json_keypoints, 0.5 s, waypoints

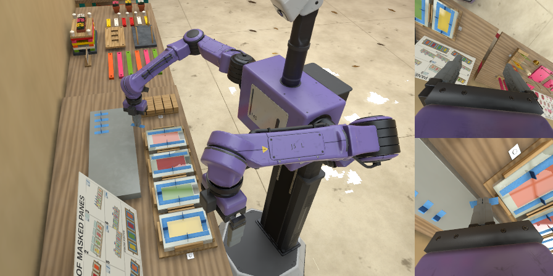R 439 -491 57, 0 -1 -100, -72 69 -1, 0. L 521 334 423, 0 0 -100, 0 100 0, 94. Base. Camera 765 673 1054, -38 -63 -68, -87 49 2
{"right": {"points": [438.8, -490.3, 176.6, 446.6, -498.4, 56.7, 431.9, -484.2, 56.5]}, "left": {"points": [520.7, 334.1, 543.3, 520.6, 391.1, 423.3, 520.6, 277.1, 423.3]}, "base": [0.0, 0.0, 0.000]}

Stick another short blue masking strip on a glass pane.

{"right": {"points": [404.2, -276.9, 176.5, 406.6, -286.6, 56.5, 401.5, -266.9, 56.5]}, "left": {"points": [520.4, 334.2, 543.4, 520.4, 391.1, 423.3, 520.5, 277.1, 423.4]}}
